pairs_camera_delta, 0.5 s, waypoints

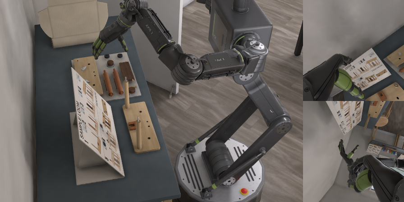R -114 -407 1713, -27 7 -96, 18 98 2, 32, tips 15 23 124, 24 71 125, 6 70 125, -10 40 66, -21 39 60. L -157 -193 1679, 1 73 68, 98 -14 14, 96, tips 15 12 123, 21 -106 124, 4 -106 125, -13 -107 122, -28 -104 102. Base. Camera 1410, 0 -73 -68

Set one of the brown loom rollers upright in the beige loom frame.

R: position x=-119 y=+62 z=+125 rotation rx=-30.7 ry=+65.7 rz=-40.0 grip=+1 thumb thumb_x=+0 thumb_y=+0 thumb_z=+0 index index_x=+0 index_y=+0 index_z=+0 middle middle_x=+0 middle_y=+1 middle_z=+1 ring ring_x=+0 ring_y=+0 ring_z=+0 little little_x=+1 little_y=+0 little_z=+0 | L: position x=+0 y=+0 z=+0 | base forward=+0 left=+0 turn_left=+0.0
